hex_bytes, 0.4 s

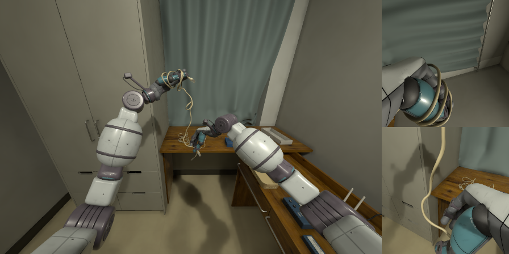R 19 400 644, -47 88 -10, -21 0 98, 36, tips 22 30 153, 30 86 155, 6 86 154. L -35 1 626, 91 -41 -8, -9 0 -100, 0, tips 14 -49 154, 30 -59 154, 5 -62 155. Base. Head 0 23. Camera 769, 0 39 92, 100 0 0

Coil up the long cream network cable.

7427FE8057CC951853B32800800800800800800800800800800800800800800800FFF800800800800800800800800800800800800800800
